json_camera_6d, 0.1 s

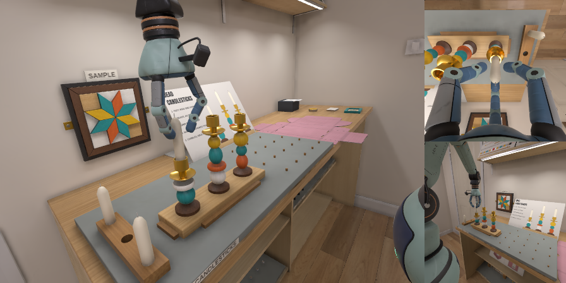R -68 -26 391, 10 95 30, -95 18 -24, 35, tips 0 -25 147, 22 13 146, -22 13 147. Base. Camera 1109, -9 -95 -31
{"arm": {"position": [-0.068, -0.026, 0.391], "rotation": [0.282, 0.265, -0.922, -0.954, 0.176, -0.241], "gripper": 0.035, "thumb": [0.000, -0.025, 0.147], "index": [0.022, 0.013, 0.146], "middle": [-0.022, 0.013, 0.147]}, "base": [0.000, 0.000, 0.000]}

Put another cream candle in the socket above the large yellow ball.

{"arm": {"position": [-0.074, -0.073, 0.375], "rotation": [0.282, 0.264, -0.922, -0.954, 0.177, -0.241], "gripper": 0.034, "thumb": [0.000, -0.025, 0.147], "index": [0.022, 0.013, 0.147], "middle": [-0.021, 0.012, 0.147]}, "base": [0.000, 0.000, 0.000]}
